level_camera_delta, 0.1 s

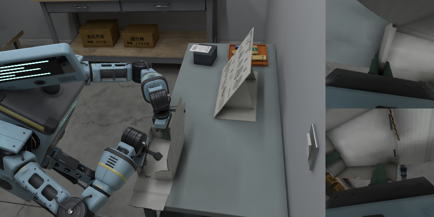R -178 988 896, 2 94 33, -26 32 -91, 0. L -86 1012 1063, 6 100 -2, -24 0 -97, 9. Base. Camera 1832, -6 62 78, 99 10 0

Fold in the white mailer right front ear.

R504486494500500500500 L500504500500498501491 B500500500
